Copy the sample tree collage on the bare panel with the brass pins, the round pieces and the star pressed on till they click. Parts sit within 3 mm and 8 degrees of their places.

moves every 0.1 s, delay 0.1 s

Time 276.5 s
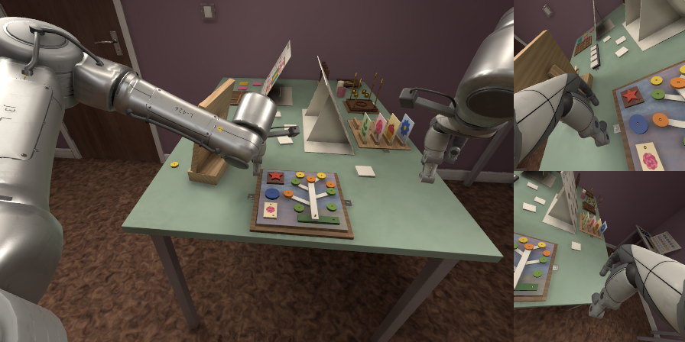C538 R581572342500600500554500584024t515523622i517579624m506547580r489543571e620491257 L494603387500600500513500401022t515476622i517423623m507453580r489456571e410525339 E523537

L445489488500513500500
L445488489500514501500
L445488489500515501500
L445489491499516500500
L445492494499517500500
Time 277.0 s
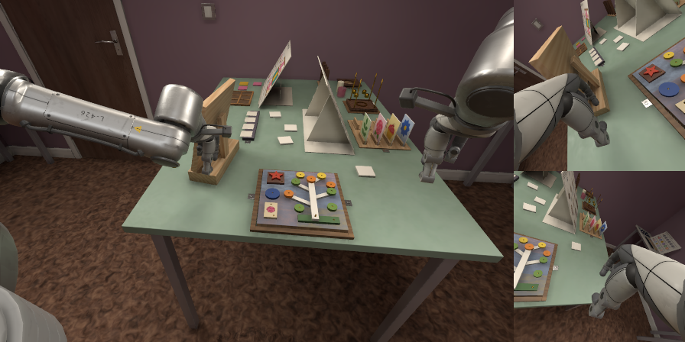C538 R581572342500600500554500584024t515523622i517579624m506547580r489543571e620491257 L465598381500600500487500401022t515476622i517423623m507453580r489456571e380525315 E523537

L444496497500518500500
L445502503500518500500
L446507510500518500500
L452513519500518500500
L457517528500518501500
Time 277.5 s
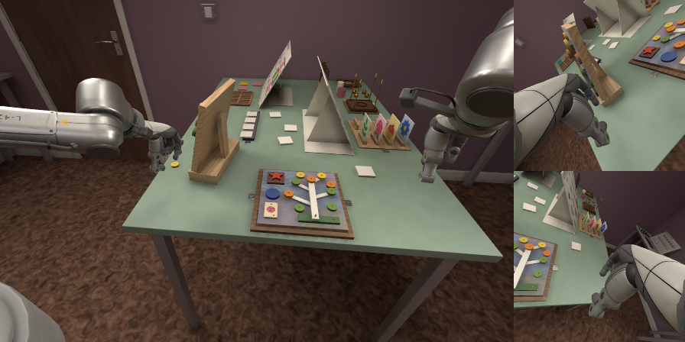C538 R581572343500600500554500584024t515523622i517579624m506547580r489543571e620491258 L436599383500600500457500410022t515476622i517423623m507453580r489456571e368526296 E523537

L469520538500517501500
L479522544500515501500e521499538
L489522548501512501500e529501548
L496520550501511501500
L501522549501510501500
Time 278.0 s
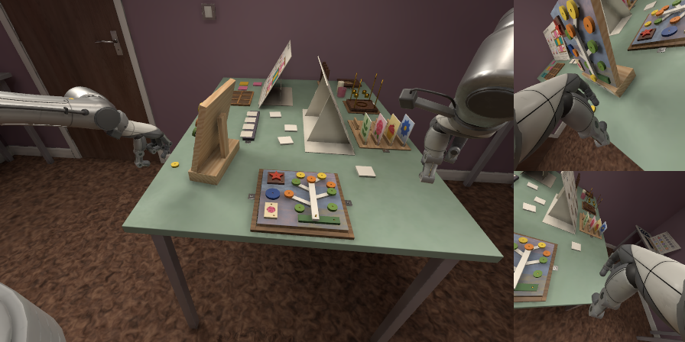C538 R581572342500600500554500584024t515523622i517579624m506547580r489543571e620491257 L423610405500600500434500425022t515476622i517423623m507453580r489456571e378527314 E523537

L505524547501510501500
L506524540500509501500
L506521530500508500500
L504516518501506500500
L503512508501505500500
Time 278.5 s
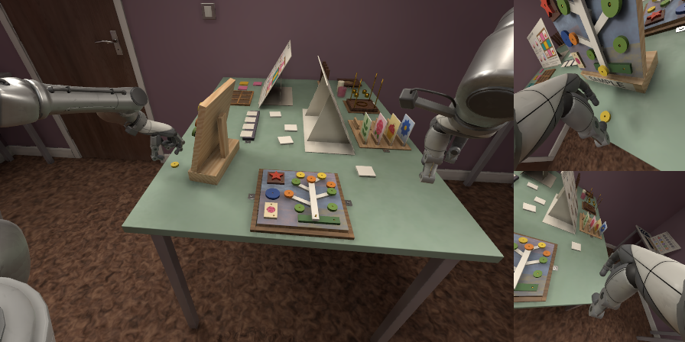C538 R581572342500600500554500584024t515523622i517579624m506547580r489543571e620491257 L425623427500600499422500437022t515476622i517423623m507453580r489456571e393540332 E523537

L502506502501503501500
L501503499
hold
hold
hold
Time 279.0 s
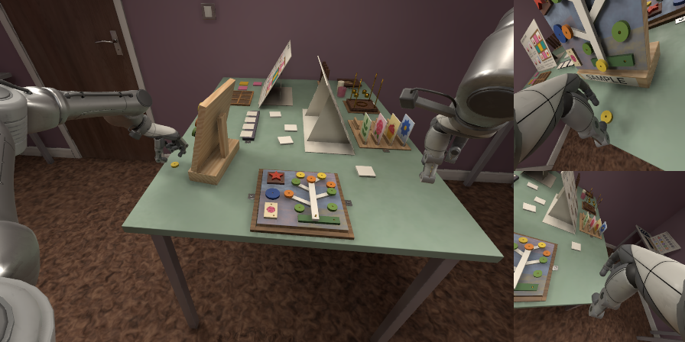C538 R581572342500600500554500584024t515523622i517579624m506547580r489543571e620491257 L425625428500600500421500439022t515476622i517423623m507453580r489456571e394542334 E523537

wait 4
L502506498500501500500
L503514498e508509507
L502516498
L501511499
L500507498
